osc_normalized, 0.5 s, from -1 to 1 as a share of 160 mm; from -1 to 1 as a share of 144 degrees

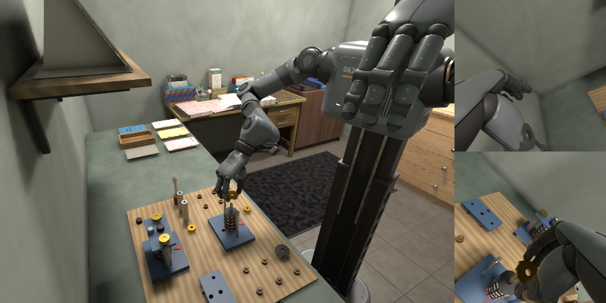R 494 -182 177, 1 1 -100, 100 -4 1, 35, tips 17 18 124, 26 70 125, 6 70 125, -14 43 56. L 580 181 586, 0 0 -100, -100 -1 0, 96, tips 17 13 122, 29 -106 123, 6 -107 125, -18 -107 121. Base. Camera 918 281 674, -57 -66 -48, -76 65 1

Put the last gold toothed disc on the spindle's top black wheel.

[0.000, 0.011, -0.076, 0.000, 0.000, 0.000, 0.57, 0.000, 0.000, 0.000, 0.000, 0.000, 0.000, 0.000, 0.000, 0.000, 0.000, 0.000, 0.000, 0.000, 0.000, 0.000, 0.000, 0.000, 0.000, -1.00, 0.000, 0.000, 0.000, 0.000, 0.000, 0.000, 0.000, 0.000, 0.000, 0.000, 0.000, 0.000, 0.000, 0.000, 0.000]
